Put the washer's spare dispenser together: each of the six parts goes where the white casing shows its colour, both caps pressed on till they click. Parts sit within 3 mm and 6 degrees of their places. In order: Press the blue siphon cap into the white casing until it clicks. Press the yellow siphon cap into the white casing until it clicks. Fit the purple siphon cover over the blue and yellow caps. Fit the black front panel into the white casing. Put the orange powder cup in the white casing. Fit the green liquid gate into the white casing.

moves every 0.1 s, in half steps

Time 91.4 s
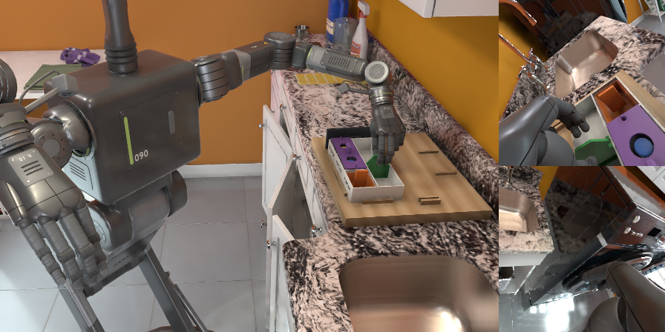C531 R444595367500600500576500435096t515488623i521606624m504606625r487607622l472604602e351572391 L587656532500599488489512599038t515479624i524426625m506426625r490460566l479461559e521606599

L488410511t500518500i500482500m500482500
L471404528t500518500i500482500m500482500
L453412547t500519500i500485500m500482500e460520524
L442426560t500517499i500484499m500482500e450530527
L440442561t500513498i500488499m500487500
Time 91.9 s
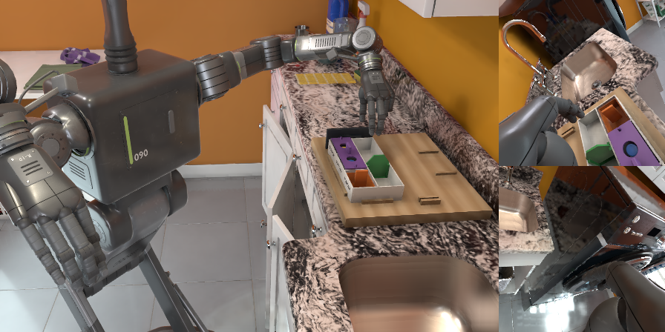C531 R444595367500600500576500435096t515488623i521606624m504606625r487607622l472604602e351571391 L577636542501599488489512599094t515507624i524399625m506398626r490460566l479461559e513610604

L450460550
L467472533
L484484515t500501500i500499500
hold
hold
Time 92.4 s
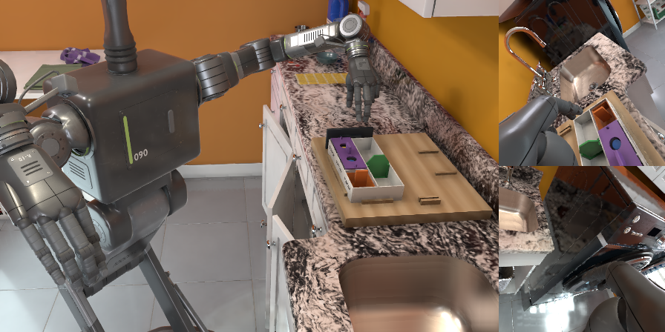C531 R444595367500600500576500435096t515488623i521606624m504606625r487607622l472604602e351571391 L571631548501599488489512599096t515512623i524395625m506394625r490460566l479461559e507613607

hold
hold
hold
hold
hold
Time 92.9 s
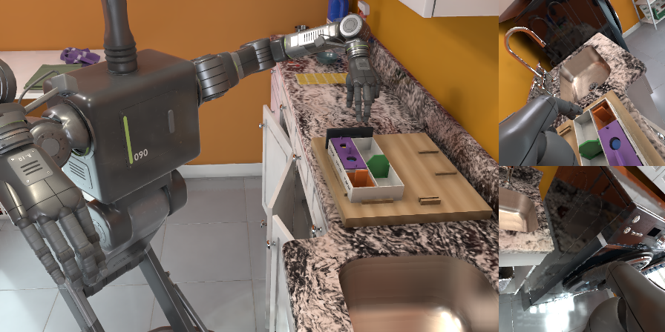C531 R444595367500600500576500435096t515488623i521606624m504606625r487607622l472604602e351571391 L571631548500599488489512599096t515512623i524395625m506394625r490460566l479461559e507613607

hold
hold
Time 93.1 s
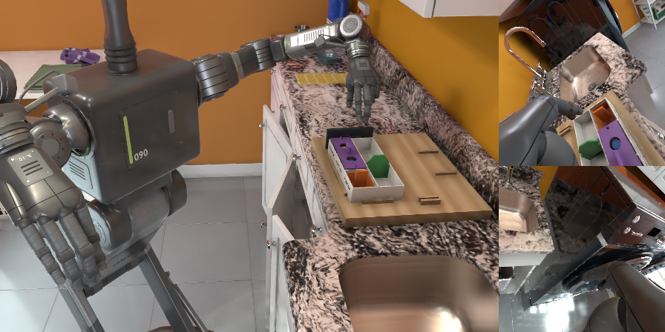C531 R444595367500600500576500435096t515488623i521606624m504606625r487607622l472604602e351571391 L571631548500599488489512599096t515512623i524395625m506394625r490460566l479461559e507613607

hold
hold
hold
hold
hold
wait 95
done
